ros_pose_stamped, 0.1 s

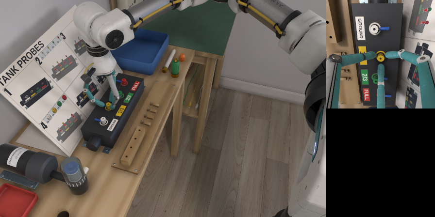R 635 -95 80, 0 0 -100, 93 -38 0, 24, tips 0 -18 199, 16 10 199, -16 10 199. Base. Camera 204 397 741, 29 -61 -73, -90 -44 1
pose: {position: {x: 0.6350, y: -0.0954, z: 0.0804}, orientation: {x: -0.830, y: -0.557, z: 0.000, w: 0.001}}
gripper: {position: 0.0243}
thumb: {thumb_x: 0.0000, thumb_y: -0.0184, thumb_z: 0.1992}
index: {index_x: 0.0162, index_y: 0.0096, index_z: 0.1989}
middle: {middle_x: -0.0155, middle_y: 0.0100, middle_z: 0.1988}
base: {forward: 0.0000, left: 0.0000, turn_left: 0.000}

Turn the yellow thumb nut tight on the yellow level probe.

pose: {position: {x: 0.6348, y: -0.0940, z: 0.0960}, orientation: {x: -0.887, y: -0.462, z: 0.001, w: -0.003}}
gripper: {position: 0.0241}
thumb: {thumb_x: 0.0000, thumb_y: -0.0181, thumb_z: 0.1992}
index: {index_x: 0.0167, index_y: 0.0097, index_z: 0.1989}
middle: {middle_x: -0.0162, middle_y: 0.0089, middle_z: 0.1988}
base: {forward: -0.0001, left: 0.0001, turn_left: 0.000}
